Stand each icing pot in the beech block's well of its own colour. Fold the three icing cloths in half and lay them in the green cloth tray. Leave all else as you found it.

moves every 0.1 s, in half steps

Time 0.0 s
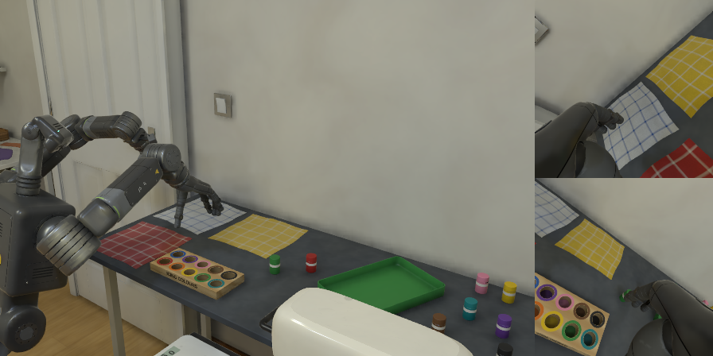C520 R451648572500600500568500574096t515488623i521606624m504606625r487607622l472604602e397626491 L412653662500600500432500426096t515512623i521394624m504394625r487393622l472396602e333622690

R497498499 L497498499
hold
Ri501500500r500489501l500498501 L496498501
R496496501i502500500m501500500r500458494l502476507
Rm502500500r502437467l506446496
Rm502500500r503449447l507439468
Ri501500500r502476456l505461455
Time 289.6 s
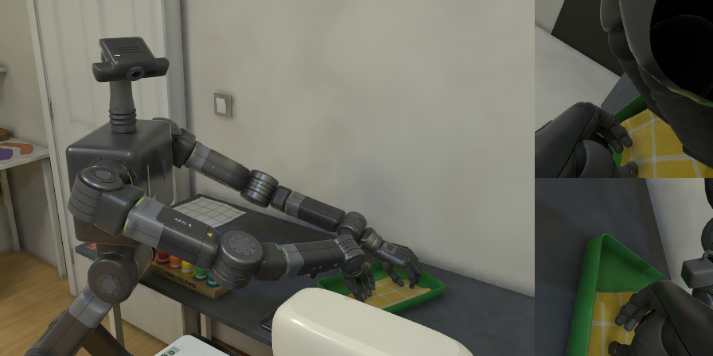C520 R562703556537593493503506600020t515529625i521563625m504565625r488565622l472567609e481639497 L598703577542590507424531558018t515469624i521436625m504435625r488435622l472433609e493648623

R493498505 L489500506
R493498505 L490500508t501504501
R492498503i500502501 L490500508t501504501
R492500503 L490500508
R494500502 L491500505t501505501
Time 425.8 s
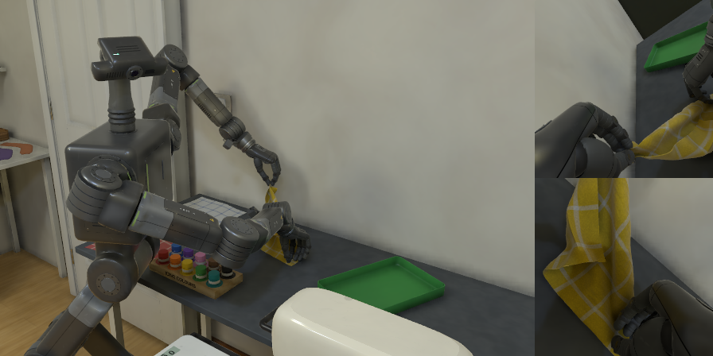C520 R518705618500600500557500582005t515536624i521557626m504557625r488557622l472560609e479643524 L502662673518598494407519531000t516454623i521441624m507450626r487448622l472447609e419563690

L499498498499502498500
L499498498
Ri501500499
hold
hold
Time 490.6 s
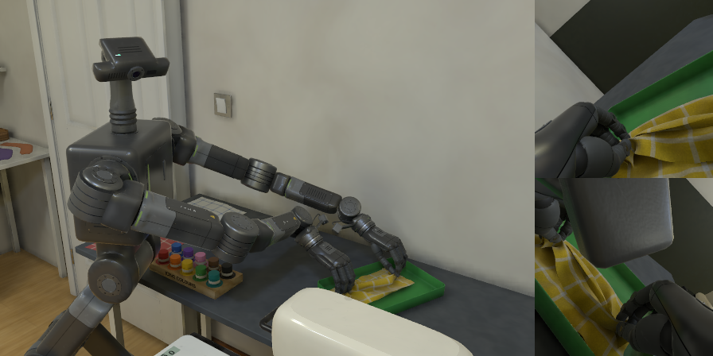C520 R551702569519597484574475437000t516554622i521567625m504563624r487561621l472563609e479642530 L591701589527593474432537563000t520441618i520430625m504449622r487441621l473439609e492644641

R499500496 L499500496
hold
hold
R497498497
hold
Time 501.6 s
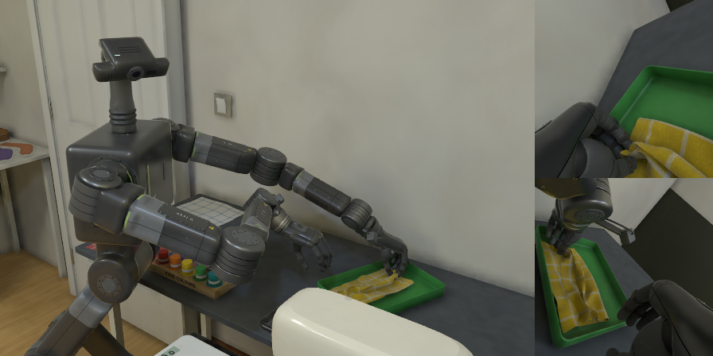C520 R532679563524597492593475472036t515521624i521572625m504572625r487573621l472575610e483635495 L594703592508600500401508494002t515462625i521443625m504446625r488445622l472443609e500632628

Lt500494500i500505500m500505500r500505500l500505500
Lt500493500i500506500m500506500r500505500l501505500
Li499507499r500505500l501505500
Lt500497498i499508498
Lt501486496m501505497
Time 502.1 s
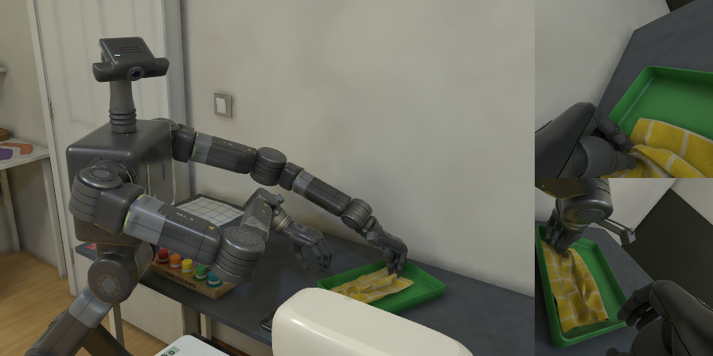C520 R532679563524597492593475472036t515521624i521572625m504572625r487573621l472575610e483635495 L594703592508600500401508494000t515461626i521446627m503450627r488453622l473451609e500632628

Lt503472490i499514495m501508496
Lt505459482i498519491m501511494
Lt506457479i497522490m501512493
hold
hold
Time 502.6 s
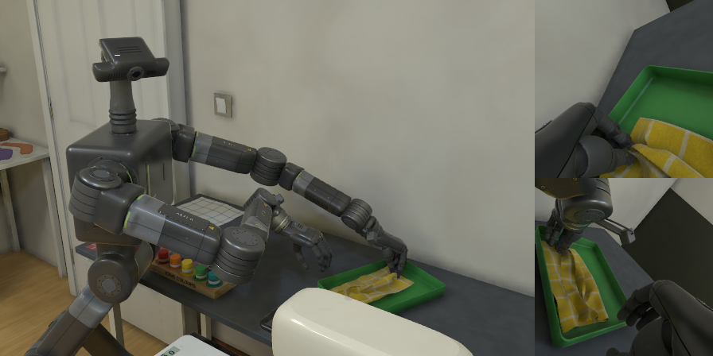C520 R532679563524597492593475472036t515521624i521572625m504572625r487573621l472575610e483635495 L594703592508600500401508494000t515456625i524445627m507449627r488453622l473451609e500632628

hold
hold
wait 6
L497496499500502500500
L496494501501504497500
L496494501501506496500
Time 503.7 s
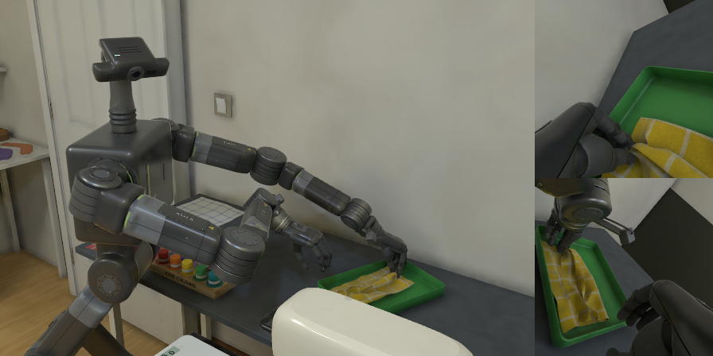C520 R532679563524597492593475472036t515521624i521572625m504572625r487573621l472575610e483635495 L593702592509600501401509496000t515456625i524445627m508449627r488453622l473451609e500632629

L496492501501508496500
L497492503502510495500
L499490504502512495500
L499492503502512495500e498492513
L497492503502510493500e499492515
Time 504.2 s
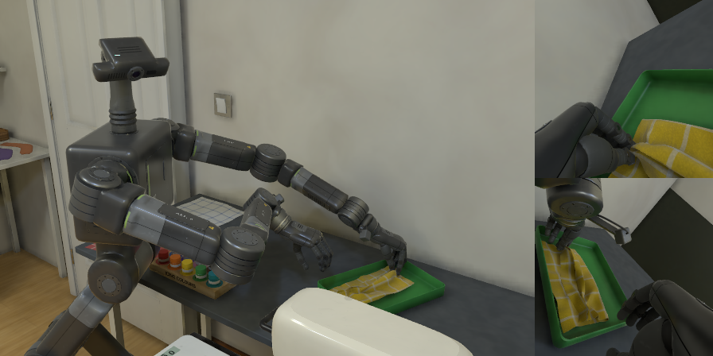C520 R532679563524597492593475472036t515521624i521572625m504572625r487573621l472575610e483635495 L594701593513599501401513505000t515456625i524445627m508449627r488453622l473451609e499631633

L497492503502510493500
L497494503501512496500
L496496506502512495500
R497498499 L495496504502512493500
L497496503502512493500
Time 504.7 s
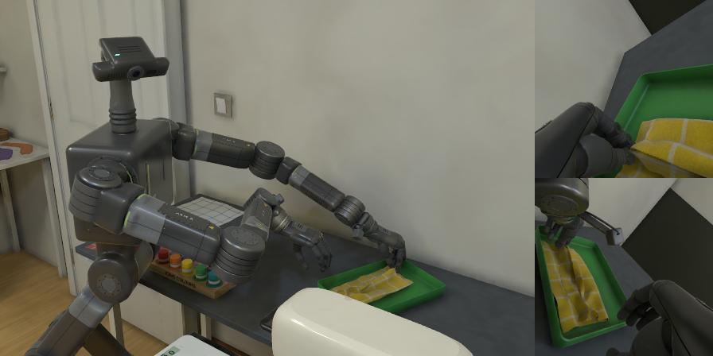C520 R532679563524597492593475472036t515521624i521572625m504572625r487573621l472575610e483635495 L594700594519598501403519516000t515456625i524445627m508449627r488453622l473451609e499630638

L498496505502512495500
L497494503502512495500
L497494503502510493500
L498494505502510493500
L498496505501512496500
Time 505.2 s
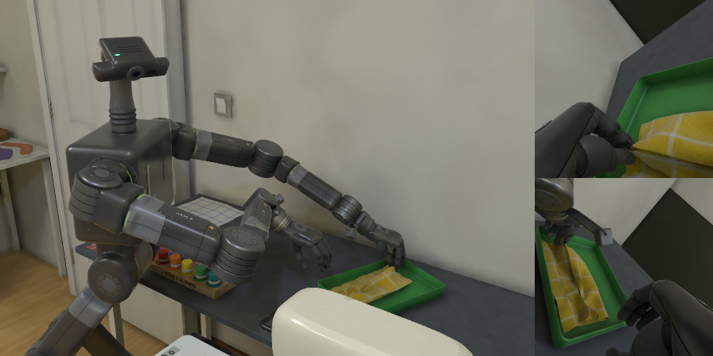C520 R531679563524597492593475472036t515521624i521572625m504572625r487573621l472575610e483635495 L594700596525597500407524527000t515456625i524445627m508449627r488453622l473451609e497630642

L498496505501512496500
L498496505502512493500
L495496504502512493500
L497494503502512495500
L497494503502510495500
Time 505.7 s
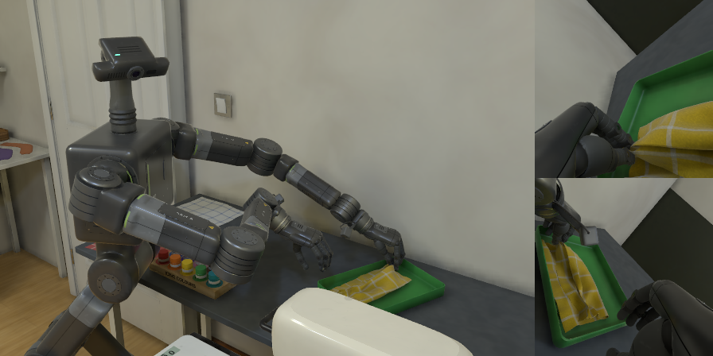C520 R531679563524597492593475472036t515521624i521572625m504572625r487573621l472575610e483635495 L594699597530596499412528537000t515456625i524445627m508448627r488453622l473451609e497630645

L498496505502510495500
L497498503502512495500
L497496503502512495500
L497496503502512495500
L497496503502512495500
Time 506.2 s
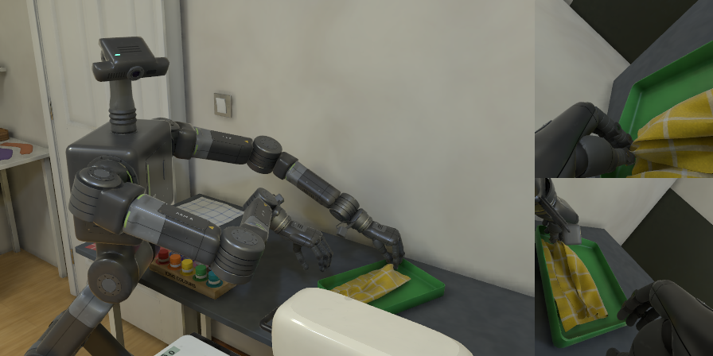C520 R531679563524597492593475472036t515521624i521572625m504572625r487573621l472575610e483635495 L594699599534594497417531547000t515456625i524445627m509448628r488453622l473451609e496628647

L497496503502512495500
L497498503502512495500
L497498503503512497500m496515492
L496496501503512497500
L496494501502510495500
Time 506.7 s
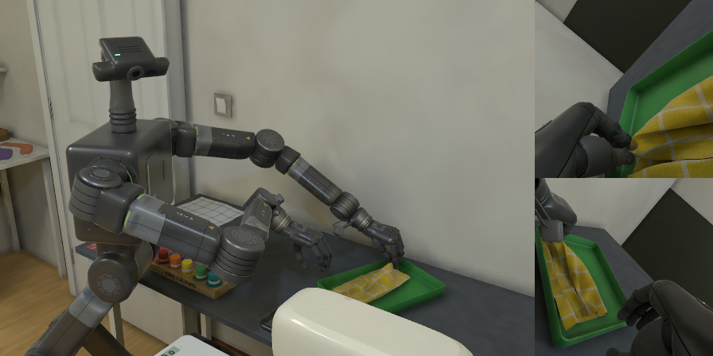C520 R532679563524597492593475472036t515521624i521572625m504572625r487573621l472575610e483635495 L594699600537593496425533557000t515455625i523445627m509448628r488453622l473451609e498623646

L495496504501508497500
L495498504501506497500
L496496501501504497500
hold
L497496499500502500500
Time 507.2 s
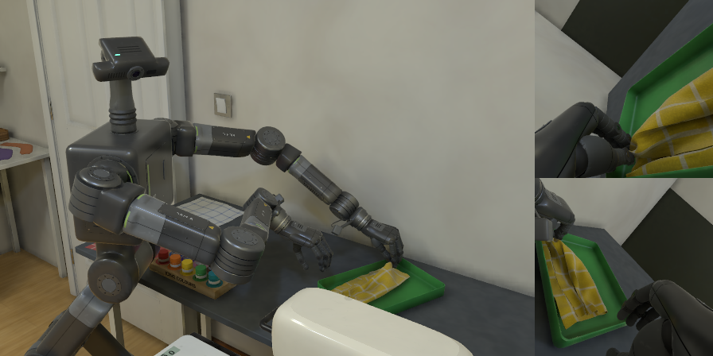C520 R531679563524597492593475472036t515521624i521572625m504572625r487573621l472575610e483635495 L594699601538592495427534560000t515455625i523445627m509448628r488453622l473451609e499621645

L497496497
hold
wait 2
L497498497
L500500494
L499500492
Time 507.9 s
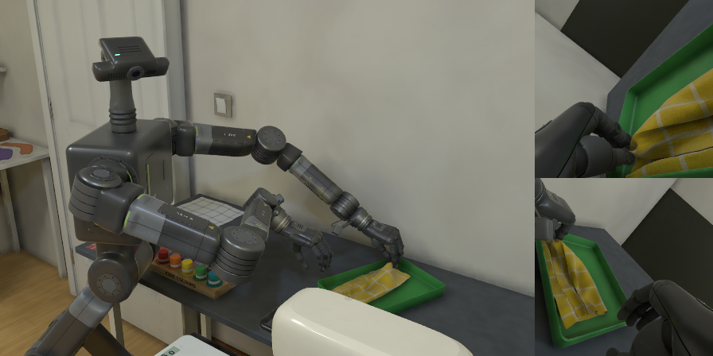C520 R531679563524597492593475472036t515521624i521572625m504572625r487573621l472575610e483635495 L594699600538592494428533560000t514455625i523445627m509448628r488453622l473451609e500620643

L499498492t505462480m496514492
Lt503475488i496515493m496508495r499495500l499495501
Lt501498497i498501497m496498497r500490500l498489501
Lt502513500i498491499m498489498r499480502l499484500
Lt503518500i500490499m499486500r500485501l500488500
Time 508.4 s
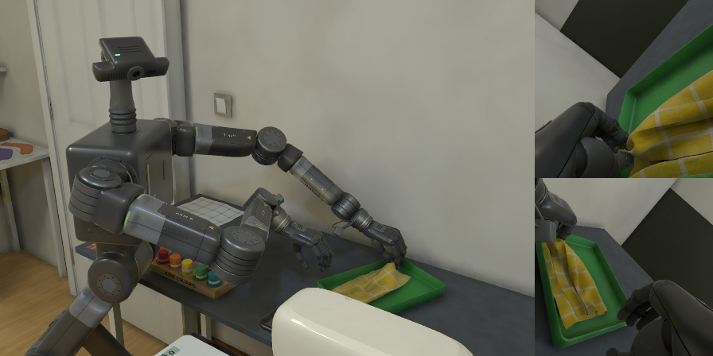C520 R531679563524597492593475472036t515521624i521572625m504572625r487573621l472575610e483635495 L595699599538592494428533560000t513456624i521443626m505445626r487447622l471444610e500620642

Lt502519500i500490500m499489499r500492499l501493499
Lt500509500i500496500m499496500r501498498l501495500
Lt500503500m500500499
Li500501500r500499500
L496498499
L496496499
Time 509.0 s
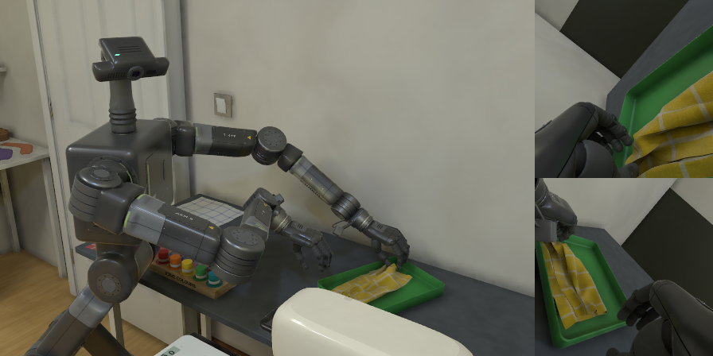C520 R531679563524597492593475472036t515521624i521572625m504572625r487573621l472575610e483635495 L595699599538592494428533560021t515471624i521434625m504434625r488434621l472432610e500620642

Lt500502501
hold
L497494499t499502501
hold
L497494499
